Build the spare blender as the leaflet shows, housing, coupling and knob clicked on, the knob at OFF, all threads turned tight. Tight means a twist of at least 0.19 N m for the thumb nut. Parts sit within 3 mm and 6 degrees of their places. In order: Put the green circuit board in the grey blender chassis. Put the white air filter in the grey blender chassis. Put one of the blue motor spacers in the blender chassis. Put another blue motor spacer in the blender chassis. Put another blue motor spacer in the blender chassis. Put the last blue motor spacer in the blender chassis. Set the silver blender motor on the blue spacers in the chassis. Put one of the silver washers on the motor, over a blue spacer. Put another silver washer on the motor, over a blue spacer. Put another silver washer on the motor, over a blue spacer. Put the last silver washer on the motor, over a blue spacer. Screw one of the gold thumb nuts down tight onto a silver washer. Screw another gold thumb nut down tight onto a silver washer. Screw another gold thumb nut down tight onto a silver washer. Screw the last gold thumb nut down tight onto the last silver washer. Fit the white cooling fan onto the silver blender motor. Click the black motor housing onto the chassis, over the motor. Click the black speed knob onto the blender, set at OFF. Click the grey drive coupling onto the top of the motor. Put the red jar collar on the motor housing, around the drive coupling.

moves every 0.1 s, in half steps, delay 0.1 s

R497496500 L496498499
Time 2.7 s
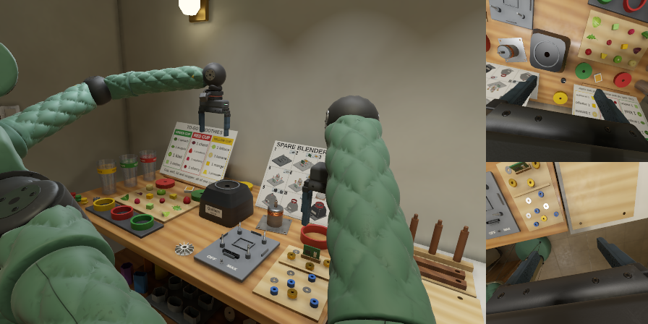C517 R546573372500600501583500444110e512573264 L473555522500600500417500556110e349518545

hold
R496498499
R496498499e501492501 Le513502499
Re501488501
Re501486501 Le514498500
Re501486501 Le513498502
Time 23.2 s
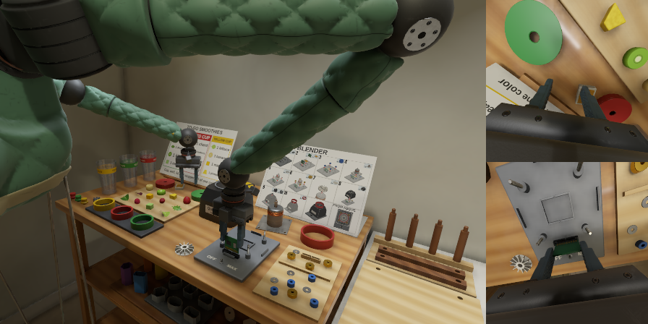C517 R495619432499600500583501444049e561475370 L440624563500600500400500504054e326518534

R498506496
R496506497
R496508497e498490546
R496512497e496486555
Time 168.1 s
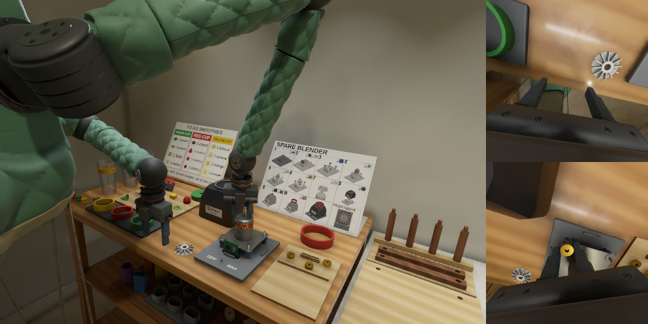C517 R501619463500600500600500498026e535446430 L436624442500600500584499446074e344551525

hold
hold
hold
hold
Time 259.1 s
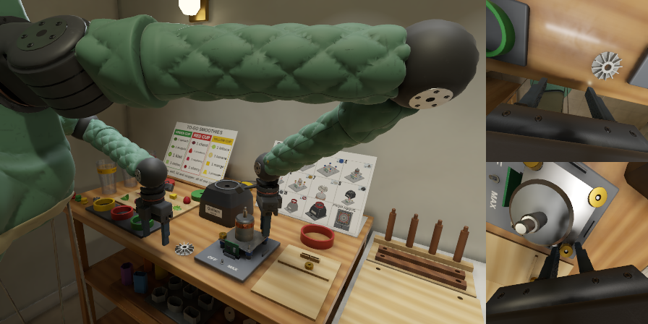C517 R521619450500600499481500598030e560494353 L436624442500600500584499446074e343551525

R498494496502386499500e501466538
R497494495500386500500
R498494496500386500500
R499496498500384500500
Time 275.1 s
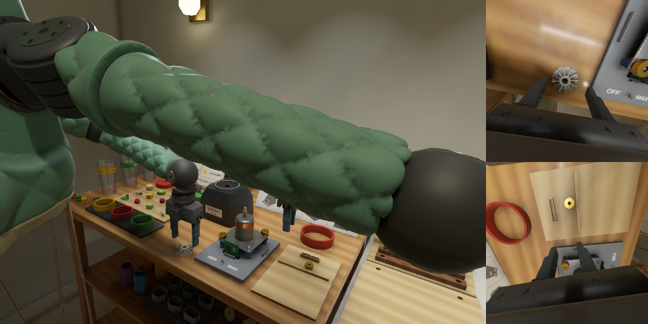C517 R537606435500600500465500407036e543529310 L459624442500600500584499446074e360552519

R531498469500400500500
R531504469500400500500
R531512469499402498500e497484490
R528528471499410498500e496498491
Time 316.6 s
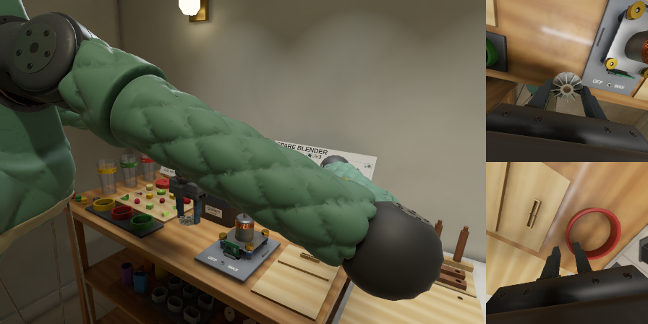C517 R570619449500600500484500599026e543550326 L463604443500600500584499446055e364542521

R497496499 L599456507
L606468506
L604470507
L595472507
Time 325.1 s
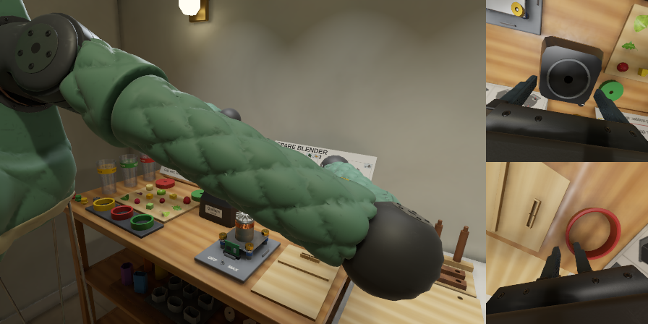C517 R570620449500600500484500599026e543550325 L488594506500600500418500557110e365514527

hold
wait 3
L496508500
L494520501
L494530501
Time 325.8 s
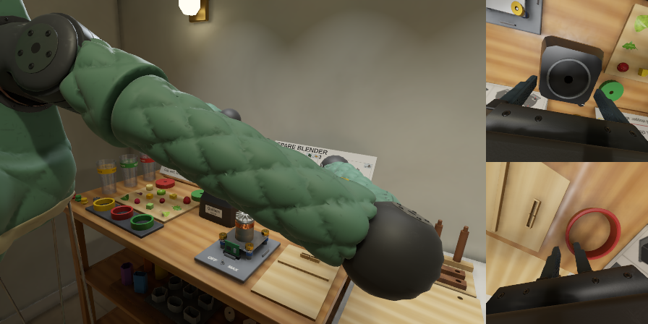C517 R570619449500600500484500599026e543550326 L488595506500600500418500557110e365515527

L494532501
L495526498
L496518497
hold
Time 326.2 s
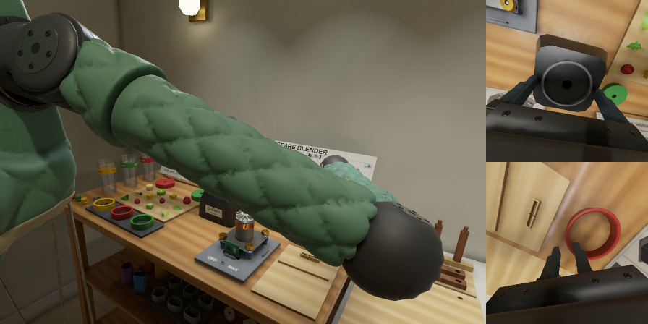C517 R570620449500600500484500599026e543550325 L488602506500600500418500557110e364518526

hold
L497496499502500499478
hold
hold
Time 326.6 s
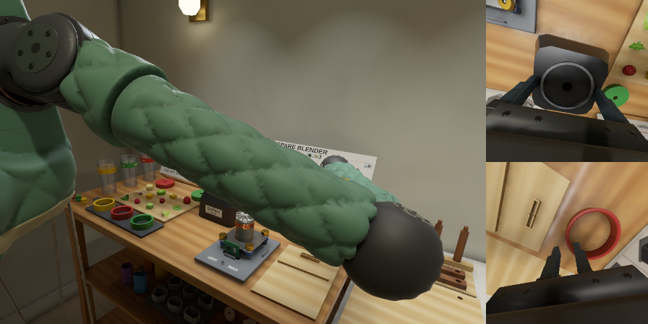C517 R570620449500600500484500599026e543550325 L488603506500600500418500557110e365519526

hold
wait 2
L497482499
L496464497
L496434497
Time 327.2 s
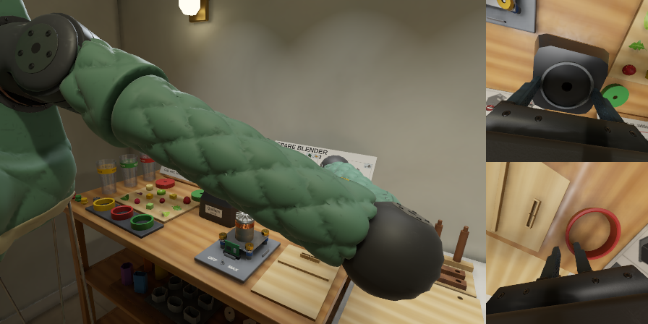C517 R570620449500600500484500599026e543550325 L488602506500600500418500557096e365518526

L497410495
L500392491
L501388484
L503388474
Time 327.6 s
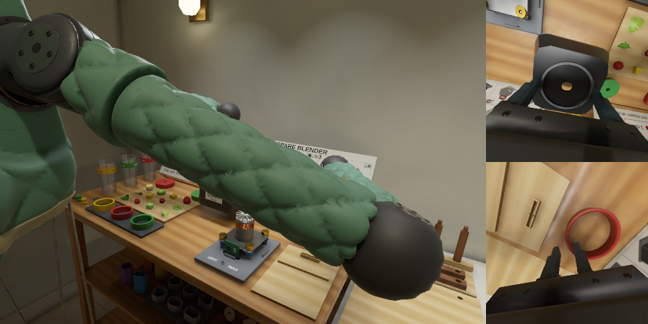C517 R570619449500600500484500599026e543550325 L488586506500600500418500557096e363509528

L508396462
L514414439
L519436421
L524464403
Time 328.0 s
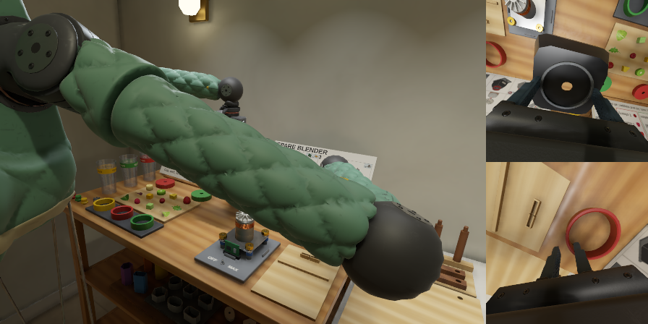C517 R570619449500600500484500599026e543550325 L490565498500600500418500557096e366498527

L526484395500498500500
L527496393
L524496396
L525496394
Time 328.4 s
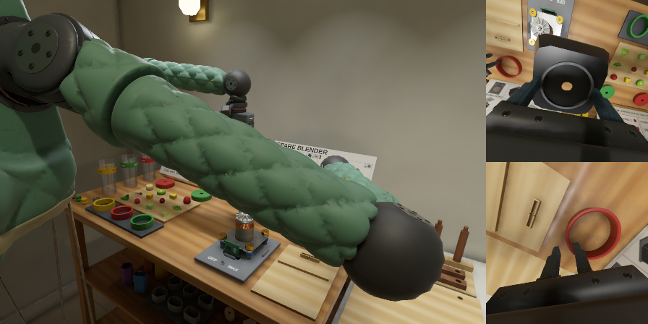C517 R570620449500600500484500599026e543550326 L496561477500600501417500556096e377496521

L524498392
L524508396
L522524404
L516556434500498500500
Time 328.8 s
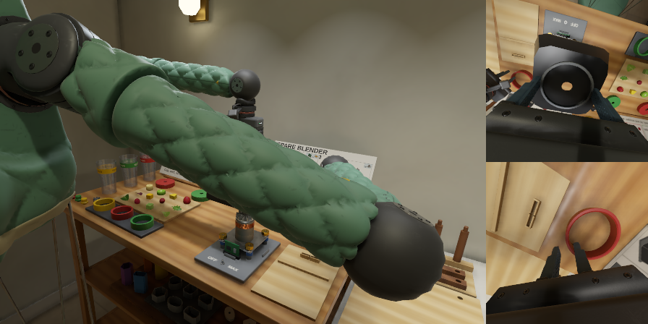C517 R570620449500600500484500599026e543550326 L502562455500600501417500556096e389496513

L505582466
L499590489
L496582497
L496564500
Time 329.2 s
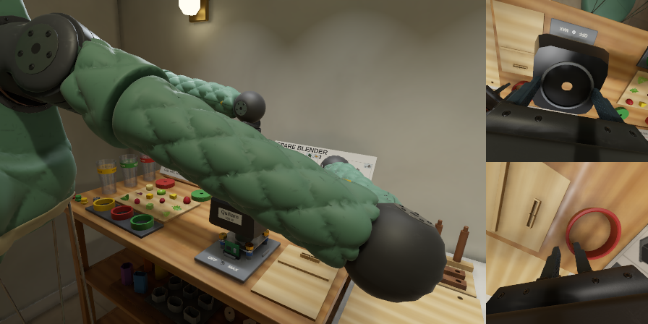C517 R570620449500600500484500599026e543550326 L505578446500600501416500555096e395505509

L496548497
L496532497e508534489
L496518497
L497506499
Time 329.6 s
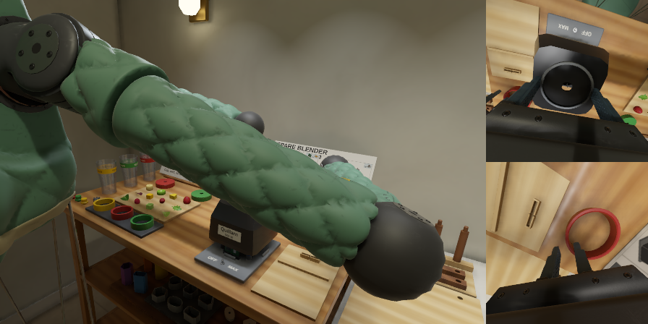C517 R570619449500600500484500599026e543550326 L504590446500600501416500555096e396511508

hold
hold
hold
hold
hold
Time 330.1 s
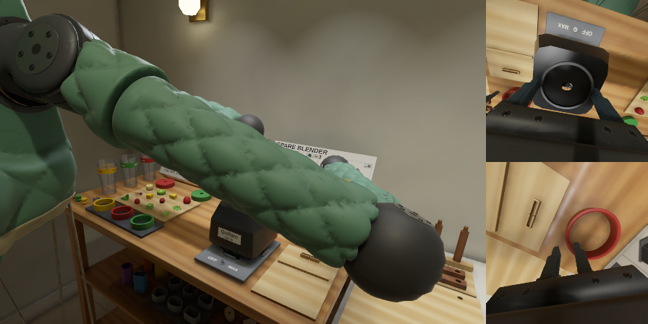C517 R570620449500600500484500599026e543550326 L504592446500600500416500555096e396512508

hold
L496498497
L496500497
L496504497
L497504499
L499506498
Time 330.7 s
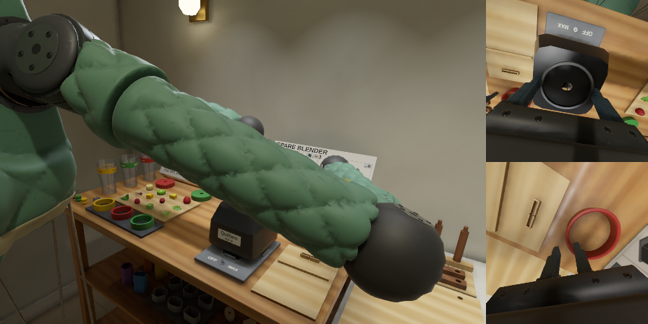C517 R570620449500600500484500599026e543550326 L504593446500600500416500555096e396513507

L498506496
L496506497
L497504499
L497504499
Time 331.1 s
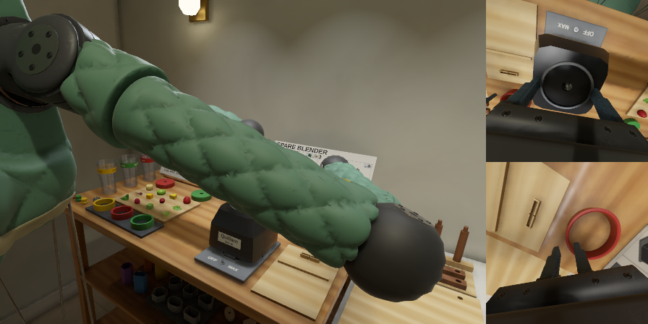C517 R570620449500600500484500599026e543550326 L504595446500600500416500555096e396514507

L497506499
L497506499
L497506499
L496506497
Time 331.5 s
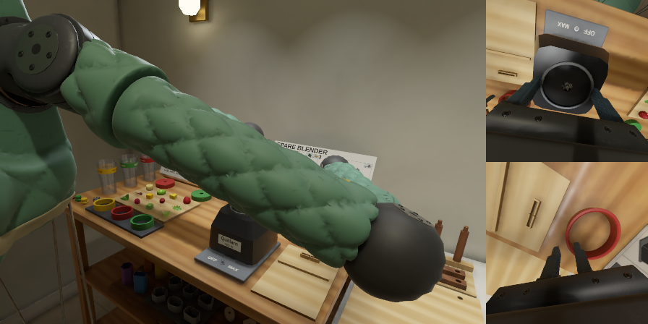C517 R570620449500600500484500599026e543550326 L505597446500600500416500555096e396515507

L496504497
L497502499
L497500499
hold
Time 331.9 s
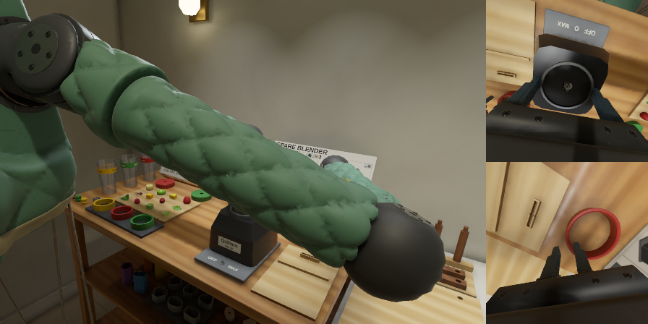C517 R570619449500600500484500599026e543550326 L505598446500600500416500555096e396516507

hold
L497504499
L496508497
L496514497
L497518499
L497522499498500501500
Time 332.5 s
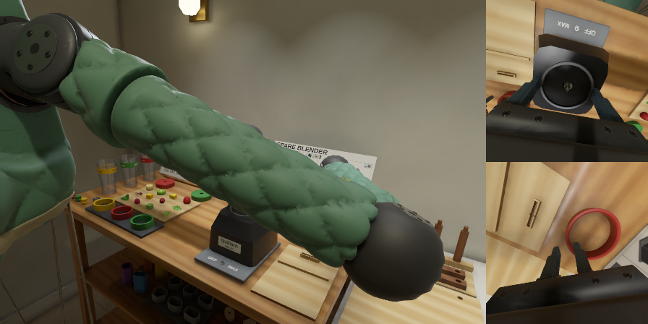C517 R570619449500600500484500599026e543550326 L504599446500600501416500555096e396516506

L496526497
hold
hold
hold
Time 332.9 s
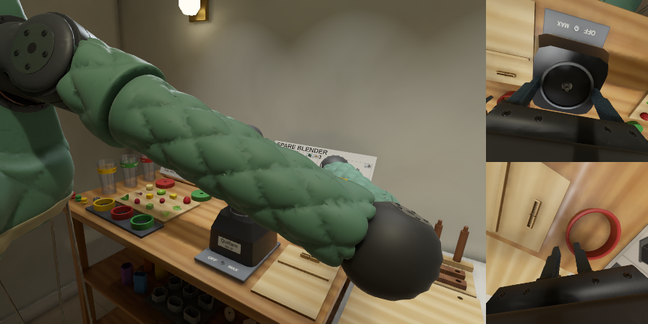C517 R570620449500600500484500599026e543550326 L504599446500600500416500555097e397517506

hold
L496518497
L496510497
L496502497
L496494497
L496492497
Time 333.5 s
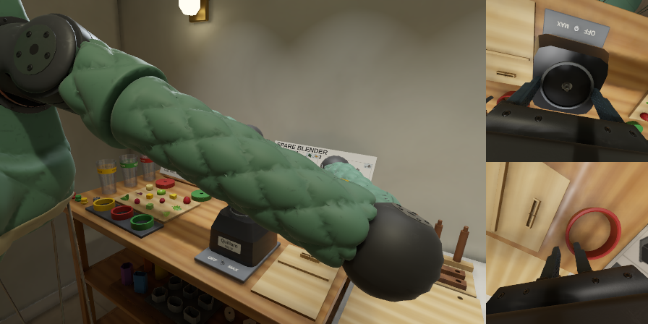C517 R570620449500600500484500599026e544550326 L504599446500600500416500555096e396517506

hold
hold
hold
hold
L496494497
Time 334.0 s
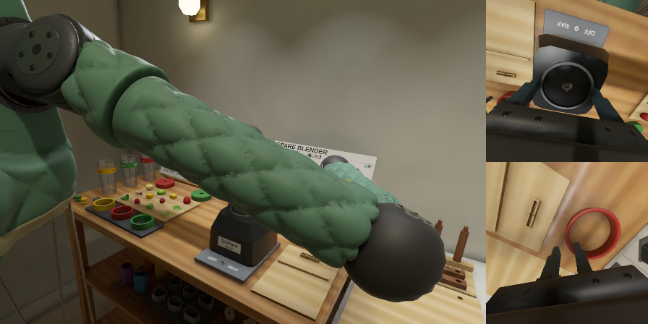C517 R570619449500600500484500599026e543550326 L504599446500600500416500555096e396516507

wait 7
L496494497500500500513
L496496497
hold
hold
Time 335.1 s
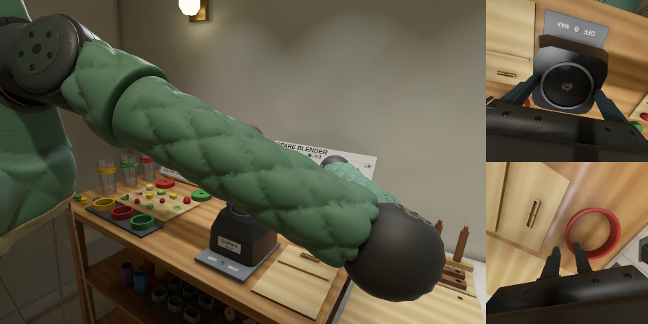C517 R570619449500600500484500599026e543550326 L504598445500600500416500555109e396516507

hold
L498490501
L497476499
L496460511
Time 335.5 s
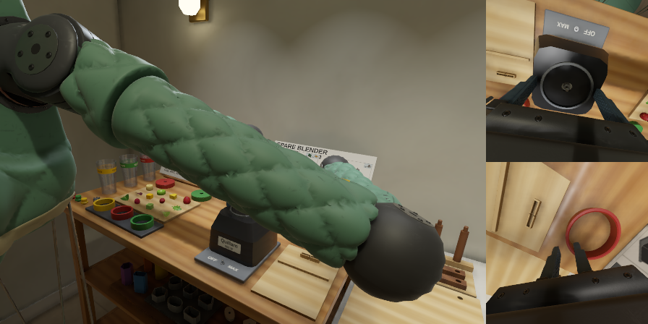C517 R570620449500600500484500599026e543550326 L504598446500600500416500555109e396516507

L492448529502502499500
L489462559504502498500
L485494586504504496460
L481520605504504496460
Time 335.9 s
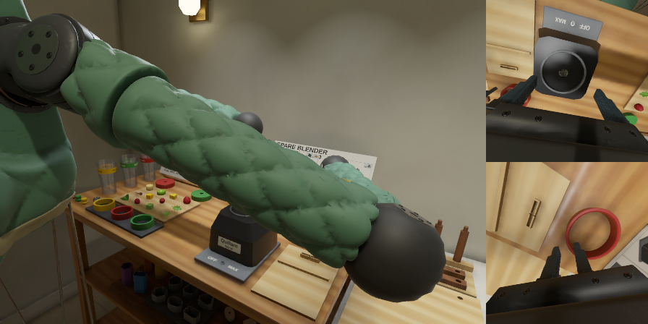C517 R570619449500600500484500599026e543550326 L504590452501600501417500556109e393511510

L481524610504506496460
L482524607505506497460
L482524607507504496460
L482524603506504495476
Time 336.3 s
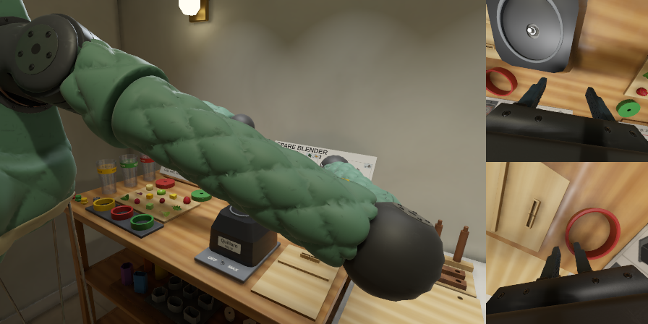C517 R570619450500600500484500599026e543550326 L500595475503600504419500559069e383511517

L482522607506504495500
L482522607505504497500
L483524605505504497500
L482524607506504495500
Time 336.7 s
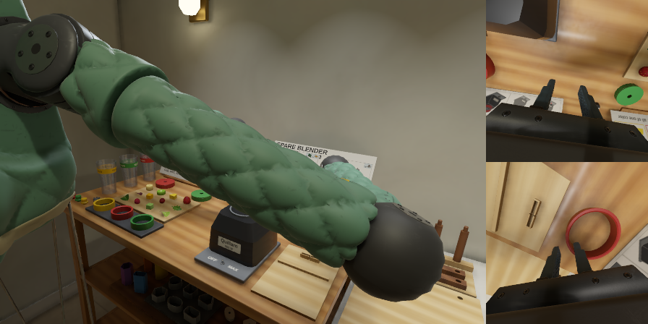C517 R570619449500600500484500599026e543550325 L497601497506599508421500561045e374512522

L482524607506506495500
L482522607506506495500
L483522605504504496500
L483522605504504496500
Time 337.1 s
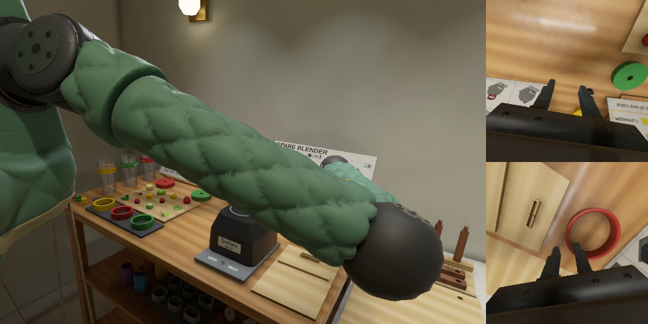C517 R570619449500600500484500599026e543550325 L494607521510599511423500564045e367515526

L482524603506504495500
L485530590506504495500
L486538572
L491544545504502498500
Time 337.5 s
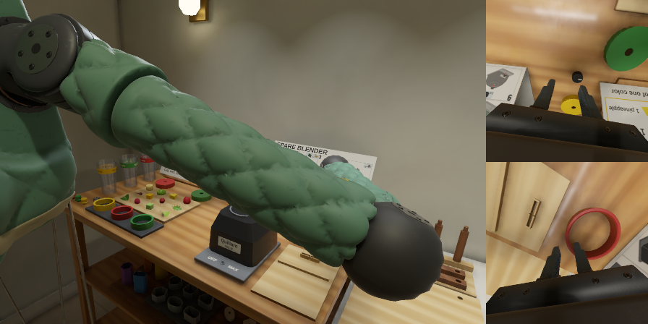C517 R570619449500600500484500599026e543550325 L491612542513598514425500567045e362519527

L495542522
L496534506
L496520500
L497508499
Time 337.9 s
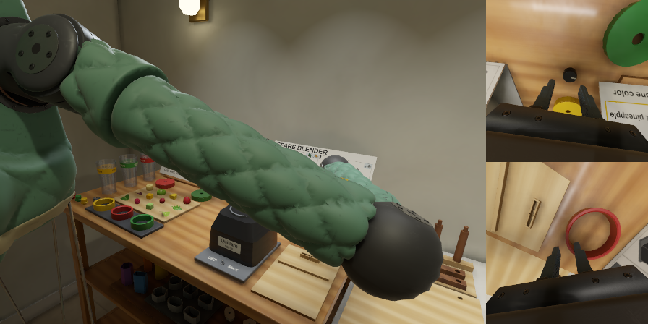C517 R570620449500600500484500599026e543550325 L490622549514598515426500567045e362525526

hold
hold
hold
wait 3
L495508498500496500500
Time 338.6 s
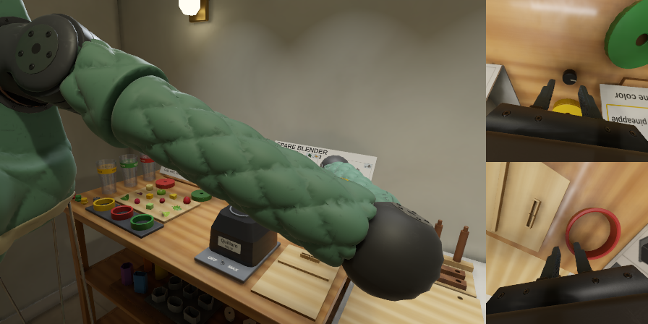C517 R570620449500600500484500599026e543550325 L490623549514598516426500567045e363526526

L490520498500494500500
L490530498500494500500
L493532499
L496526497
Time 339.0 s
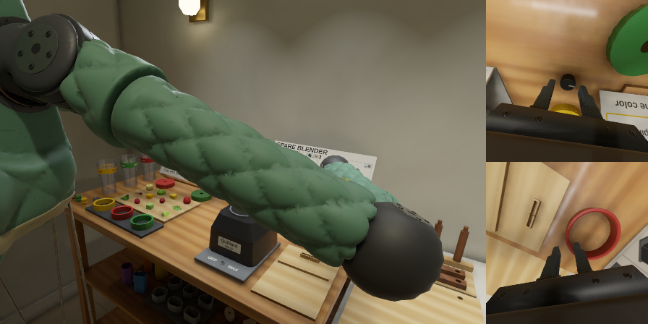C517 R570619449500600500484500599026e543550325 L489629549513598516423500564045e363528525

L497514499
L497504499
hold
hold
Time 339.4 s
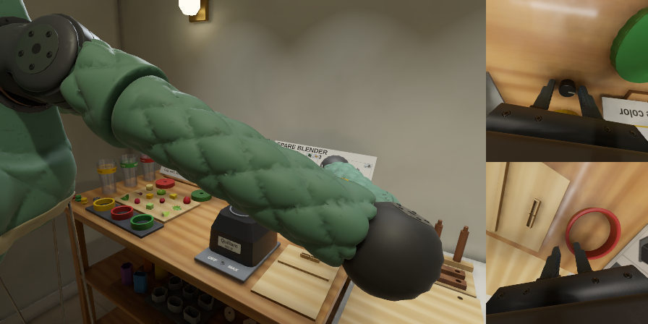C517 R570620449500600500484500599026e543550325 L489632549513598516423500564045e364530524

L497496499500500500472
hold
hold
hold
hold
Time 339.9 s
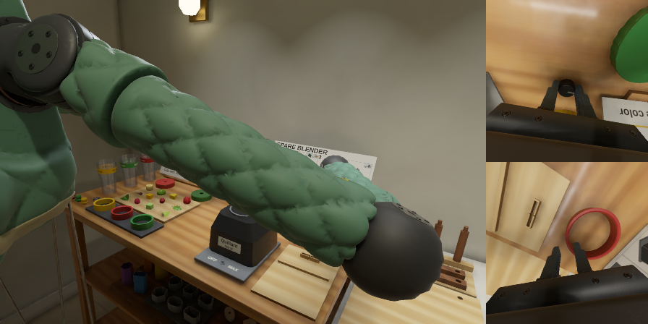C517 R570620449500600500484500599026e543550325 L489632549513598516424500564031e364531524

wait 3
L496480497
L496462497
L496430497
L496406493
